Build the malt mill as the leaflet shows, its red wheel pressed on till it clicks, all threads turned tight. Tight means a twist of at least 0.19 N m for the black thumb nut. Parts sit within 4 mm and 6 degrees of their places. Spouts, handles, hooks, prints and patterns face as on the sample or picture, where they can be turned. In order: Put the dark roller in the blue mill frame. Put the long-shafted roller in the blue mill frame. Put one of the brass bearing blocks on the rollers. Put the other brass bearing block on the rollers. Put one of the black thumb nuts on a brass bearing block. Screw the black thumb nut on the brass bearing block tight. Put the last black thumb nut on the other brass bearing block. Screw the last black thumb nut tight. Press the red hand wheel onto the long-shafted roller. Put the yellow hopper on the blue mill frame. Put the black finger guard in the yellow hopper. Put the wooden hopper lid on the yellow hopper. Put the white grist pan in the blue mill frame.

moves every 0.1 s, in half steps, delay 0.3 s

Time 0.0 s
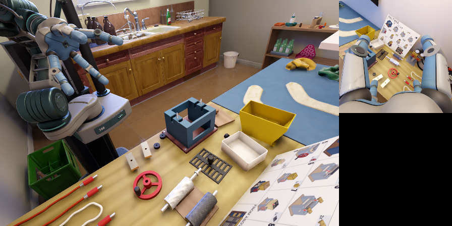C536 R450531352578550462441538429161t500407658i593500658m500593658r407500658e372533422

hold
R500494500
R500480500e500480500
R500464500e500462500
R500454500e500454500
R500456500e500456500
R500466500e502464502
R500484500
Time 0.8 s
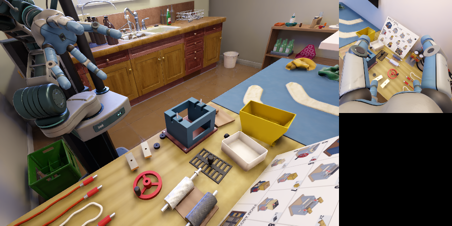C536 R450524352578550462441538429161t500407658i593500658m500593658r407500658e372526422

hold
hold
hold
hold
R507510493t500510500i490500500m500490500r510500500
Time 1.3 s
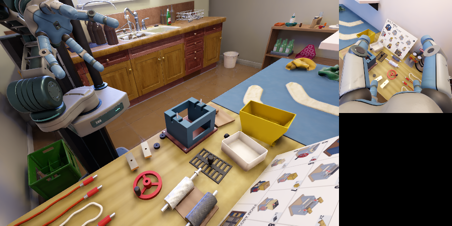C536 R450520352578550462441538429161t500407658i593500658m500593658r407500658e372522422

R516522486502500502500t500512500i488500500m500488500r512500500
R530536478506502503500t500511500i489500500m500489500r511500500
R537548470511506507500t500511499i490500499m500490499r510500499
R548562462516508512500t500511500i489500500m500489500r511500500
R555570455522510516500t500511500i489500500m500489500r511500500
R559574453524514517500t500512500i489500500m500489500r511500500
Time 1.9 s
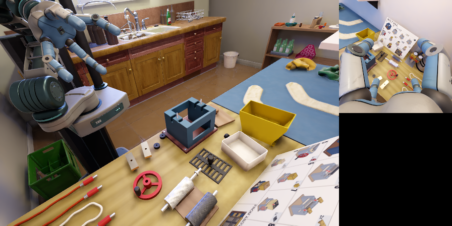C536 R456527348576553463439540432141t500421658i580500658m500580658r420500658e379521422

R557574453524514517500t500511500i489500500m500489500r511500500
R557576455524516517500t500511500i489500500m500489500r511500500
R557576455522516518500t500512500i489500500m500489500r511500500
R559576455522516520500t500512500i489500500m500489500r511500500
R559576453520518520500t500512500i489500500m500488500r512500500
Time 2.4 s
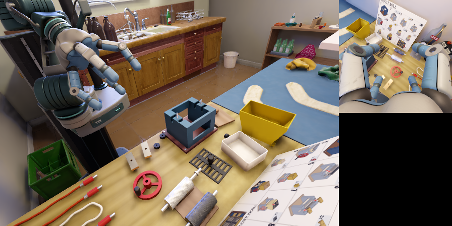C536 R470547336563571469426543448107t500439658i564500658m500564658r436500658e399509416

R559578451518520520500t500505500i488500500m500488500r512500500
R559578453518520520500t500505500i494500500m500495500r505500500
R559576453516518520500i494500500m500494500r506500500
R561576451516518520500t500504499i495500499m500494499r506500499
R561576451516520520500t500512497i481500495m500481495r519500495
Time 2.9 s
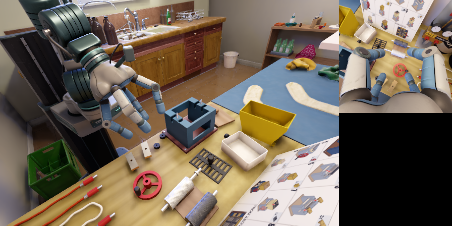C536 R485568324544587477412536469077t500452658i549500658m500549658r451500658e416493395

R561576451514522520500t500501500i498500500m500498500r502500500
R561576453512520521500t500498501
R561576453512520519500m500508502r492500502
R559574455512520517500
R553568458510516517500t500499500
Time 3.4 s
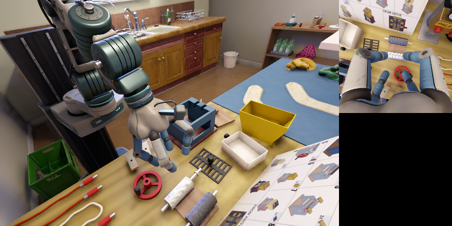C536 R498587313525596484403523487060t500460657i539500656m500538656r462500656e440496370

R544554465505512511500
R535542474501506506500
R522526481
R513516488
R505506495500502498500
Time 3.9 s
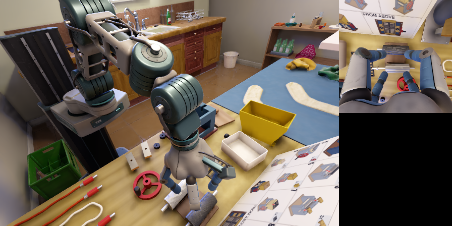C536 R512605302508599491400508503070t500455658i544500658m500545658r455500658e459511354

hold
hold
hold
R500516498
R500532496
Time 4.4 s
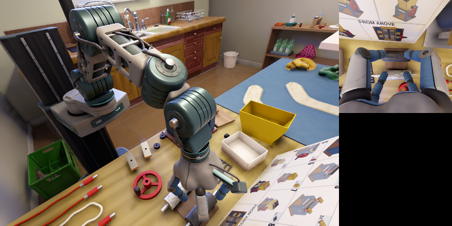C536 R513607301509599491400509504070t500455658i544500658m500545658r455500658e460513353

R499548494
R501554494
R502552496
R502542498
R502528498
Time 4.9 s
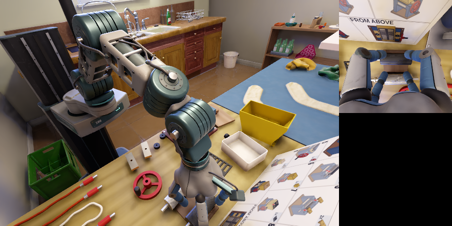C536 R513616300508599491400509504070t500455658i544500658m500545658r455500658e462517350

R502518498
hold
hold
hold
hold
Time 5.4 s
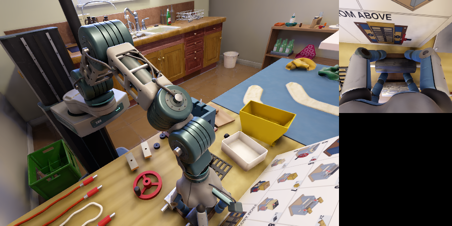C536 R514623299508599491400509504070t500455658i544500658m500545658r455500658e464521348

hold
Rt500505500i494500500m500495500r505500500
hold
Rt500505500m500495500r505500500
Rt500505500i494500500m500495500r505500500
Rt500505500i494500500m500499500r505500500
R500500500t500505500i494500500r501500500
Rt500511496i482500494m500481494r518500494
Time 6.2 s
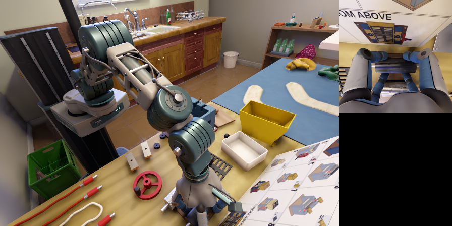C536 R514623299509599491400509504059t500462658i537500658m500540658r461500658e464520348

Rt500522490i466500483m500462483r536500483
Rt500531484i454500471m500451471r549500471
Rt500529485i456500472m500453472r547500472
R500494500
R500484500
R500468502
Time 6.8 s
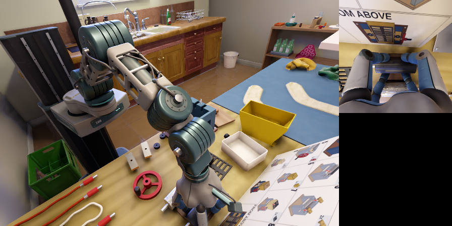C536 R514623299508599491400509504052t500466656i533500657m500537657r463500657e464521348

R501446506498500498500
R498430520496502496500
R499412540493502493500
R501404558490502487500
R502406566490502485500
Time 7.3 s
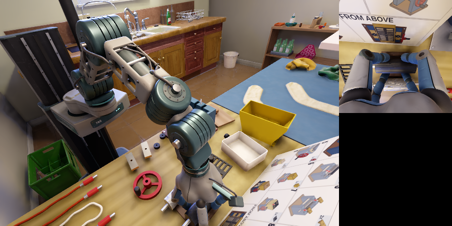C536 R514615301509599490401510504052t500467656i533500657m500537657r463500657e462515352

R500414572492502485500
R499422581494500487500
R500432589497500488500
R501444597501502492500t500527487i457501473m499453472r546501473
R504458600504502496500i457501473m499453472r546501473
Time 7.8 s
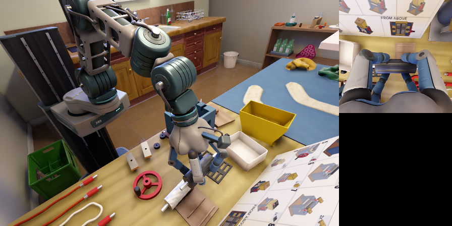C536 R514593318522596482403523504052t500467656i533500657m500537657r463500657e451499372

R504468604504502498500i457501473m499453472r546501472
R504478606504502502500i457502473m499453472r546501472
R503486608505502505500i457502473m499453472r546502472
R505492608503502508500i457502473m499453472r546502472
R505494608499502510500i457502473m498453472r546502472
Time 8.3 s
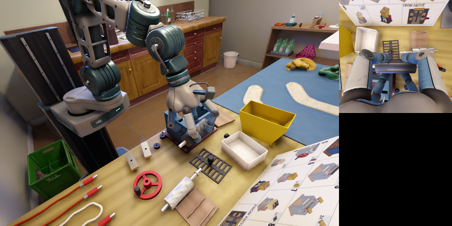C536 R516584348525595484404526507052t500467656i533500657m500537657r463500657e442493390

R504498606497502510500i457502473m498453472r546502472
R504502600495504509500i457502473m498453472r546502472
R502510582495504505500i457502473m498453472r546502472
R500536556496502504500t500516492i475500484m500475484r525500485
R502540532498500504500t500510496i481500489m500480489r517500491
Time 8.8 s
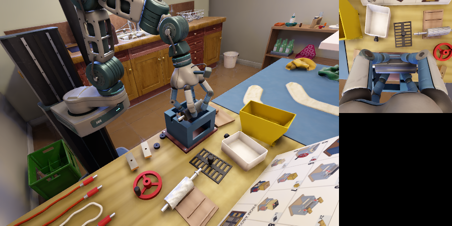C536 R517584373518597481402520509015t500481650i513500648m500515649r485500648e442492404

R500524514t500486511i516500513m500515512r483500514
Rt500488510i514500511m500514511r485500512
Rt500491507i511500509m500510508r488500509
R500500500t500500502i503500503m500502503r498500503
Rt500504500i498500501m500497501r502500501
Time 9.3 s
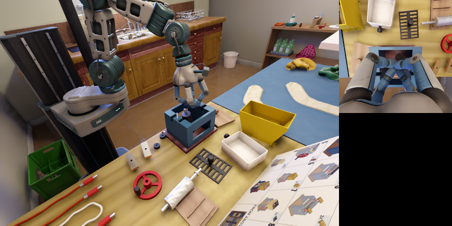C536 R517590381516597479402518509024t500477657i518500655m500520656r481500656e445493408

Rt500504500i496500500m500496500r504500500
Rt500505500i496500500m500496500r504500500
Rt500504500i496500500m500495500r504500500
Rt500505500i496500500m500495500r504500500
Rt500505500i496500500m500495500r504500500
